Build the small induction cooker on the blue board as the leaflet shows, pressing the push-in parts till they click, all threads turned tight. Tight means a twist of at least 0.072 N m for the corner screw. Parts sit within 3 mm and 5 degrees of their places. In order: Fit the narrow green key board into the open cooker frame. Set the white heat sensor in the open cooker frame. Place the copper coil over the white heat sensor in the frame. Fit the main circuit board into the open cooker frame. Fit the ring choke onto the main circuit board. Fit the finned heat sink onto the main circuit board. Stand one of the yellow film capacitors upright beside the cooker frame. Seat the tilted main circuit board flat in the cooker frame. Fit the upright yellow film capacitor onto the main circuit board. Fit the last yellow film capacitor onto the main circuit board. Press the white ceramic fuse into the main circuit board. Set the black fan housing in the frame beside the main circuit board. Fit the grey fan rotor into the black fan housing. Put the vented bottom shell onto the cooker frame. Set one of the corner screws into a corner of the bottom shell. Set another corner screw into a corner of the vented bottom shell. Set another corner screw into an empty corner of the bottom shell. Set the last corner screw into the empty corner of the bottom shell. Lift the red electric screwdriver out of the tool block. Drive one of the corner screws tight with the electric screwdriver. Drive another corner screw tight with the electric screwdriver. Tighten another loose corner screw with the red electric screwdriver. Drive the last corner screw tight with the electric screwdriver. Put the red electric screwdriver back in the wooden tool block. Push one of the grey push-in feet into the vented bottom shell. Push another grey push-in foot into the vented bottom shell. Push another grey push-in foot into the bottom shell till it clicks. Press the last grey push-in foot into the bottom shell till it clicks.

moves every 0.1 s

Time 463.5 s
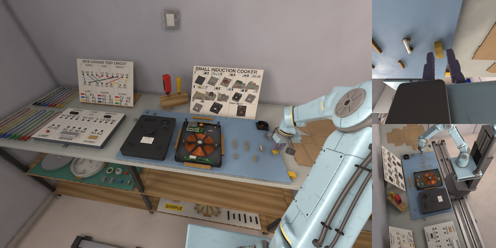C542 R607643360500600500600500505023e586541299

R502514500500501500477
R502508500
R502502500
hold
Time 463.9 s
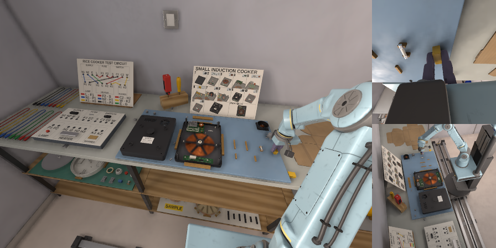C542 R608645360500600500600500504013e587542301

R501500500
hold
hold
R498485501
R492473502500497500500
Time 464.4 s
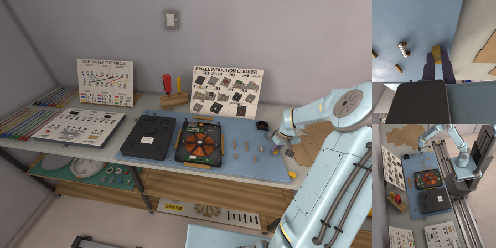C542 R608643360500600500600500504013e586541300

R474475508500490500500
R456486515500484500500
R446494519500480500500
R445498519500479500500
